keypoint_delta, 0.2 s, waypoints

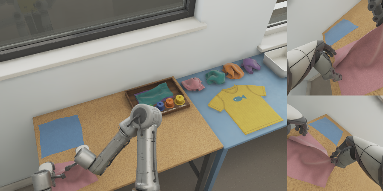R -332 1240 692, 0 100 0, -37 0 93, 0, tips 17 42 134, 26 52 135, 3 49 134, -11 50 131. L -493 1294 637, -1 100 4, 37 4 -93, 75, tips 11 -5 134, 25 -96 136, 7 -96 135, -12 -97 131. Base. Camera 1338, -1 73 68, 100 2 0

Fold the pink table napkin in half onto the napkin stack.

R500500500t504532484i493480490m502493496r500502500 L503504498501501500497497508t500500500i500500500m500500500r500500500 B500500500
